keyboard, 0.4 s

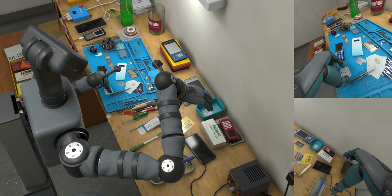R 131 1050 845, 0 100 0, 92 0 38, 96, tips 15 -12 123, 21 106 124, 4 106 125, -13 107 122, -28 104 102. L -196 1334 1201, 29 95 10, 38 -1 -93, 14, tips 15 -26 125, 16 -67 126, 7 -44 74, -10 -40 66, -22 -39 60. Camera 2121, -1 76 65, 100 1 0

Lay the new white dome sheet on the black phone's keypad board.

L> a1 f7 w2
